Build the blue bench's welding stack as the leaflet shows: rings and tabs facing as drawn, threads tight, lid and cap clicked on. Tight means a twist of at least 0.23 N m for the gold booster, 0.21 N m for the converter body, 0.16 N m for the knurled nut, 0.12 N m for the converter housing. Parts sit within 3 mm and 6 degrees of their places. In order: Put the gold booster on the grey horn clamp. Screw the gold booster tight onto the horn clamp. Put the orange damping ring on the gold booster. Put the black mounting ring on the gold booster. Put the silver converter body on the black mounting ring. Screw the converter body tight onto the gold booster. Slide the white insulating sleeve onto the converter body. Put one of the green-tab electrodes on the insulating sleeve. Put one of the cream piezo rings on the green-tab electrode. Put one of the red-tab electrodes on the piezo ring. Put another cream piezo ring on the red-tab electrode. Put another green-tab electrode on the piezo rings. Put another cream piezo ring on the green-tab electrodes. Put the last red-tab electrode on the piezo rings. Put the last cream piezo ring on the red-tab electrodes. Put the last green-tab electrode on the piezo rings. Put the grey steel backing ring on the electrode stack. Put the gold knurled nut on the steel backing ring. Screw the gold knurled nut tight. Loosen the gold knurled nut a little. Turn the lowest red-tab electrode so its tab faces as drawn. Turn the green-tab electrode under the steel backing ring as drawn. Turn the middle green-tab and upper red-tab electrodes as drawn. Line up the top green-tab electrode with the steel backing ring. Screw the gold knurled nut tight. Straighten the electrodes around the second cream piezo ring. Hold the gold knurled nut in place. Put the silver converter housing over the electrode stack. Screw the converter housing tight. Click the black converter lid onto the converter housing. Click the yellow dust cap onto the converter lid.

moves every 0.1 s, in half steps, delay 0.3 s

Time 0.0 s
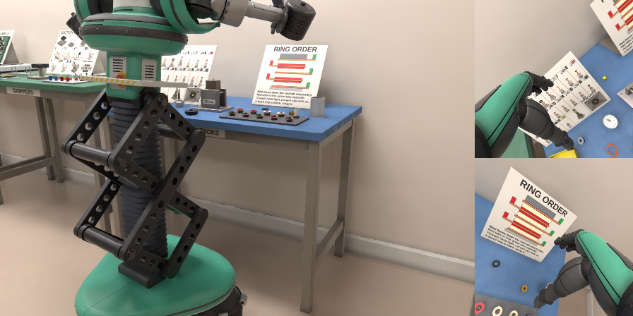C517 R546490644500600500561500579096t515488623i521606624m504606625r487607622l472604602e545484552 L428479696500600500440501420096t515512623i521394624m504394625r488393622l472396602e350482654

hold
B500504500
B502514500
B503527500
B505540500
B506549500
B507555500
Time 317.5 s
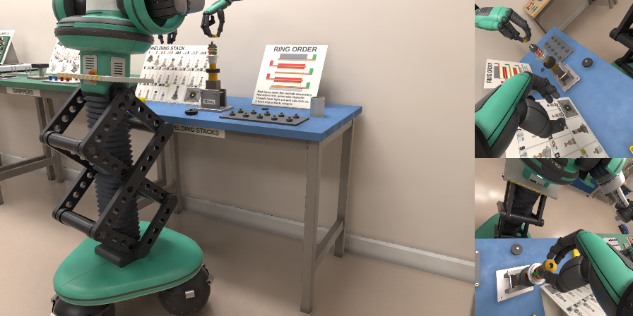C517 R478492667501600499407500462019t515531624i524565625m507564625r490543556l478542551e505455599 L422498706500600500420500561036t515479624i524427626m506428625r490460566l479461560e334480693

hold
hold
R500504500501500502500
R503512501
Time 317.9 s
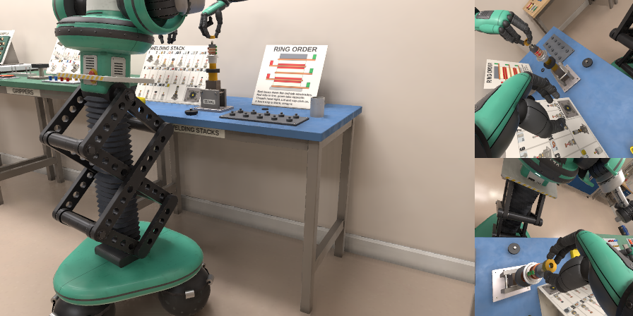C517 R477493668501600500408501462019t515531624i524565625m507564625r490543556l478542551e504455600 L422498706500600500420500561036t515479624i524427626m506428625r490460566l479461560e334480693

R503514501501500502500
R502512499
R500508500
hold
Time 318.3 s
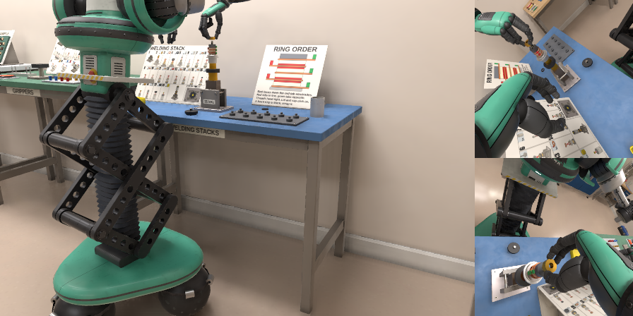C517 R477494668500600501408500462019t515531624i524565625m507564625r490543556l478542551e505455600 L422498706500600500420500561036t515479624i524427626m506428625r490460566l479461560e334480693

hold
hold
hold
R499504498
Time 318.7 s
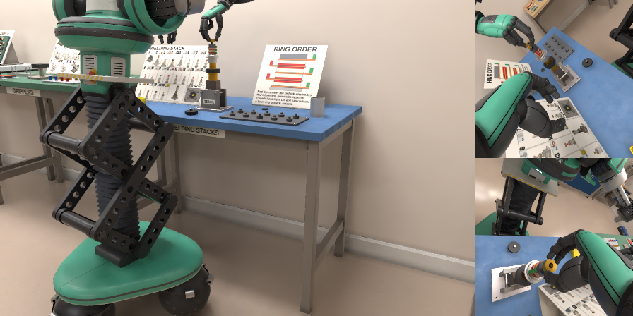C517 R477496668499600501408500462019t515531624i524565625m507564625r490543556l478542551e505457600 L422498706500600500420500561036t515479624i524427626m506428625r490460566l479461560e334480693

R499510498
R500510500
R500506500500508500500e504494491
R502504499502546499500e526492457
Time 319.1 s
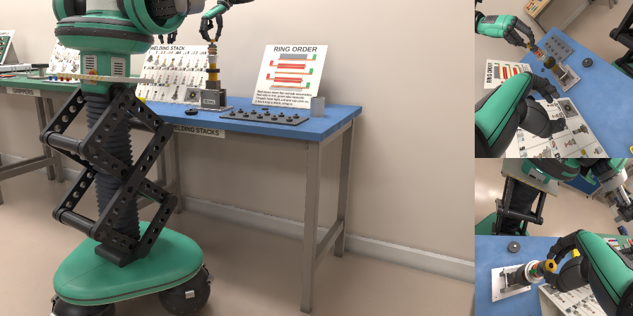C517 R477497668500600501408500462019t515531624i524565625m507564625r490543556l478542551e505457600 L422498706500600500420500561036t515479624i524427626m506428625r490460566l479461560e334480693

R501504497502588499500
R502504496500610500500e550494402
R501502497501614502500t503510497i498495499
R501502497501616502500e530474400
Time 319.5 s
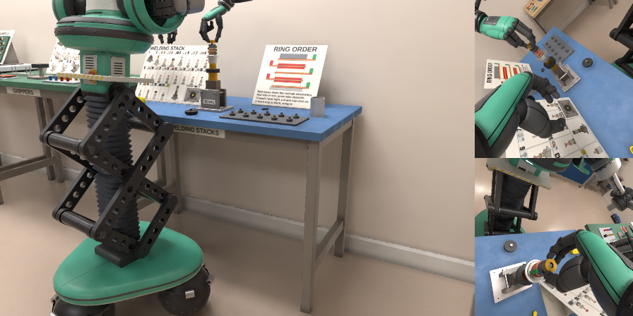C517 R477497668501600502400501491018t515531624i524564625m507564625r490543556l478542551e510456592 L422498706500600500420500561036t515479624i524427626m506428625r490460566l479461560e334480693

R501502497501616502500
R499502498503608501500e502450427
R499502498503600501500e489436449 Le498496501
R499502498503596501500
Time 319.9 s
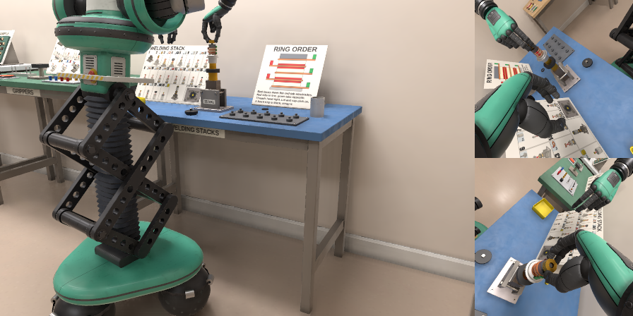C517 R477497668501600501425501566018t516531624i524565625m507564625r490543556l478542551e516451573 L422498706500600500420500561036t515479624i524427626m506428625r490460566l479461560e334480693

R497500499500594500500
R497502499500594500500
R497502499500596500500
R497500499500598500500
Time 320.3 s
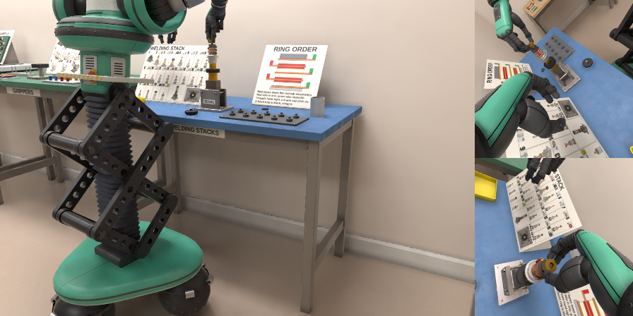C517 R477497668501600501484499599018t516531624i523565625m507563625r490543556l478542551e512438566 L422498706500600500420500561036t515479624i524427626m506428625r490460566l479461560e334480693

R498500501499604498500
R497500502499612498500e437450583
R497500502499616498500
R497500502499616498500e425472594
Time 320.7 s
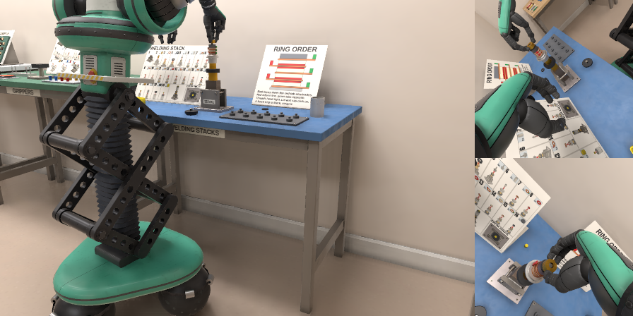C517 R477497668500600500551500586018t516531624i523565625m507563625r490543556l478542551e505427574 L422498706500600500420500561036t515479624i524427626m506428625r490460566l479461560e334480693

R499500503499614498500
R499500503499614498500e448518590
R499500503497616499500
R499500503497612499500t501509498i500496499m500496498e452528574
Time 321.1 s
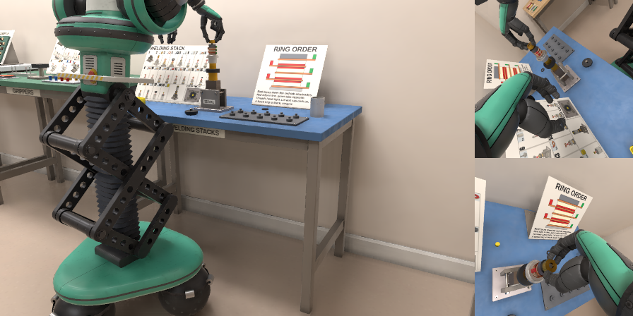C517 R476497668500600501598500522019t516530624i523564625m507563625r490543556l478542551e491421591 L422498706500600500420500561036t515479624i524427626m506428625r490460566l479461560e334480693

R499500503497578499500t501504499i500499499m500498499
R498498501498536501500t501500500i500501500m500501500
Rt501499500
Rt501498500i500502500m500501500
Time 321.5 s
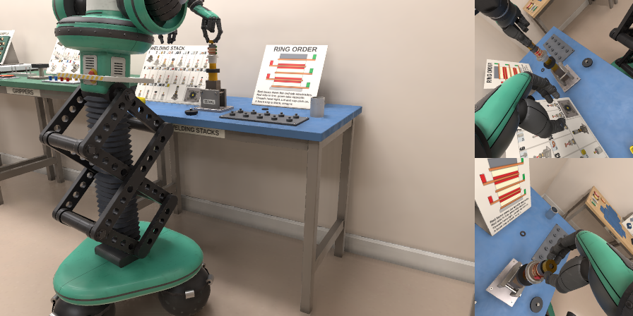C517 R476497668501600499588499452019t514530624i524564625m507564625r490543556l478542551e483426605 L422498706500600500420500561036t515479624i524427626m506428625r490460566l479461560e334480693

Rt501497500i500502500m500502500
Rt501495500i500505500m500505500
Rt500495500m500505500r500499502l500499501
Rr500498506l500498505
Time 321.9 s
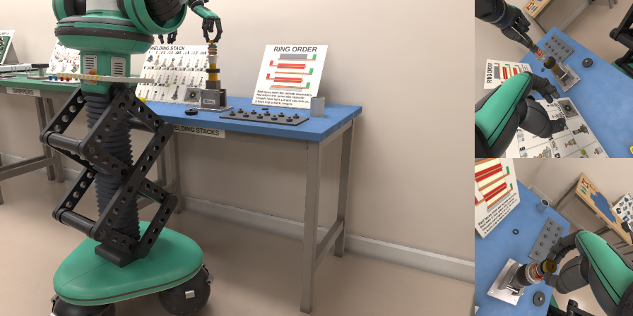C517 R476497668500600499586500448023t515528624i524566625m507566625r490543556l478542551e482427606 L422498706500600500420500561036t515479624i524427626m506428625r490460566l479461560e334480693

Rm500502500r500498504
Ri500501500r500498506
Rr500499505l501499503
R500500500500496500500l501499503
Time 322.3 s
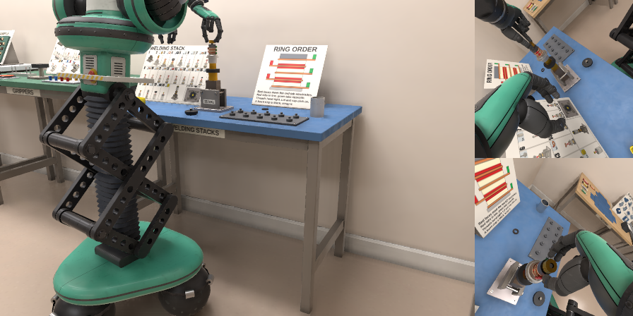C517 R476497668500600499586500448033t515523624i524571625m507571625r490541560l478540555e482427606 L422498706500600500420500561036t515479624i524427626m506428625r490460566l479461560e334480693

R500500500500464500500r500500502
R501500497500420500500r500500501l500500502e527476455
R501498497500394500500r500500501
R501498497502386499500e553482423
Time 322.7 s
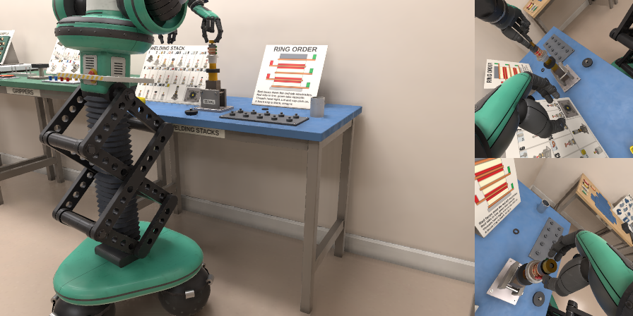C517 R476497668500600499590499457034t515523624i524571625m507572625r490540565l479539558e483426604 L422498706500600500420500561036t515479624i524427626m506428625r490460566l479461560e334480693

R501498497503386501500
R501498497501386502500e568510410
R502498499501386502500
R502500499500386500500e566538411
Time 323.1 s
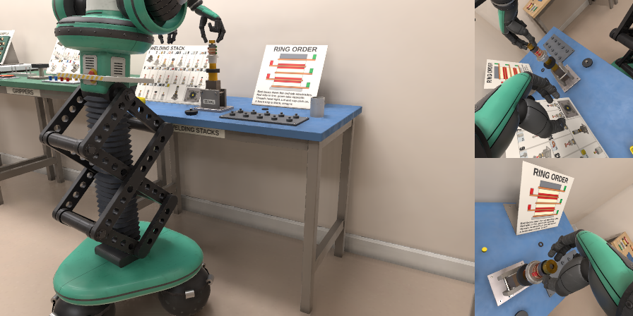C517 R476497668501600500595499533034t515523624i524571625m507572625r490540566l478539560e494423590 L422498706500600500420500561036t515479624i524427626m506428625r490460566l479461560e334480693

R502500499501388502500
R501500502501392502500e550554434
R503500501501400502500
R502498503501406502500
